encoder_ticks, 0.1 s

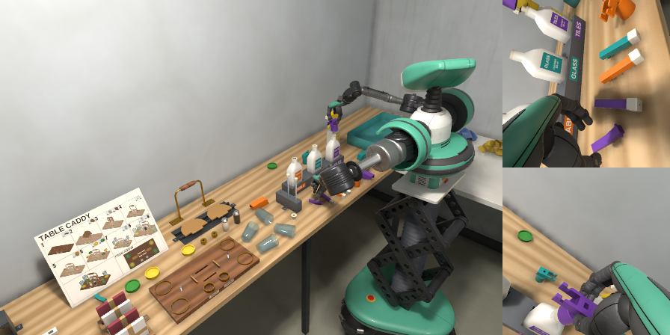R joints 70 36 -57 105 45 -92 54, 543 -106 278, 0 1 -100, 100 0 0, 19, tips 15 27 124, 23 61 126, 6 61 126, -10 42 56, -22 42 51. L joints 83 81 -120 129 17 -29 26, 383 239 55, 32 23 -92, -58 81 0, 41, tips 15 -19 124, 24 -75 125, 6 -75 126, -10 -40 66, -22 -39 60. Torso joints 315. Base. Camera -483 1370 1100, 65 -55 -52, -68 -73 -7
2849,2460,1402,3242,2556,1004,2661,19,15,27,124,23,61,126,6,61,126,-10,42,56,-22,42,51,2994,2973,681,3519,2247,1716,2348,41,15,-19,124,24,-75,125,6,-75,126,-10,-40,66,-22,-39,60,315,0,0,2048

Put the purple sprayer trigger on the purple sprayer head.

2849,2460,1402,3242,2556,1004,2661,4,16,45,119,22,52,123,6,52,122,-10,41,56,-21,41,51,2962,2949,687,3477,2193,1745,2385,33,15,-23,124,24,-70,125,6,-69,126,-10,-40,66,-21,-39,59,315,0,0,2048
